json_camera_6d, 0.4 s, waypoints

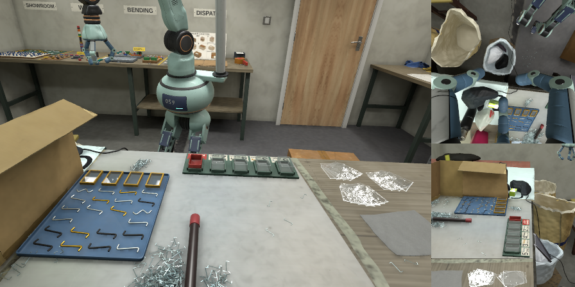R -487 -338 1074, -3 89 46, 92 20 -33, 56, tips 0 -44 145, 27 16 134, -27 16 134. Base. Camera 488, 4 -89 -45
{"arm": {"position": [-0.487, -0.338, 1.074], "rotation": [0.385, -0.409, 0.827, 0.922, 0.203, -0.329], "gripper": 0.056, "thumb": [0.000, -0.044, 0.145], "index": [0.027, 0.016, 0.134], "middle": [-0.027, 0.016, 0.134]}, "base": [0.000, 0.000, 0.000]}

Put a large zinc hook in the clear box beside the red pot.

{"arm": {"position": [-0.486, -0.337, 1.074], "rotation": [0.384, -0.410, 0.827, 0.923, 0.204, -0.328], "gripper": 0.030, "thumb": [0.000, -0.027, 0.133], "index": [0.017, 0.010, 0.133], "middle": [-0.017, 0.010, 0.133]}, "base": [0.014, 0.032, 0.042]}
